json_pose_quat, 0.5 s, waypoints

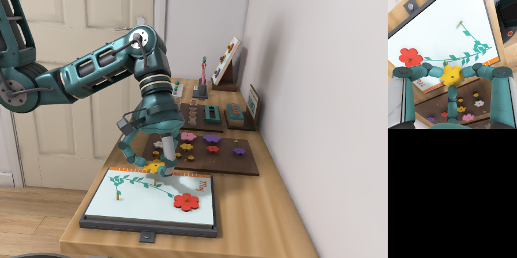R 418 -102 53, 0 0 -100, -38 92 0, 39, tips 0 -28 137, 24 14 137, -24 14 137. Camera 407 -625 371, 14 91 -40, 99 -12 9
{"arm": {"position": [0.418, -0.102, 0.053], "rotation": [0.002, 0.196, -0.981, 0.000], "gripper": 0.039, "thumb": [0.000, -0.028, 0.137], "index": [0.024, 0.014, 0.137], "middle": [-0.024, 0.014, 0.137]}}

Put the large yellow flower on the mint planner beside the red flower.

{"arm": {"position": [0.417, -0.122, 0.044], "gripper": 0.024, "thumb": [0.000, -0.022, 0.133], "index": [0.016, 0.009, 0.132], "middle": [-0.016, 0.009, 0.132]}}
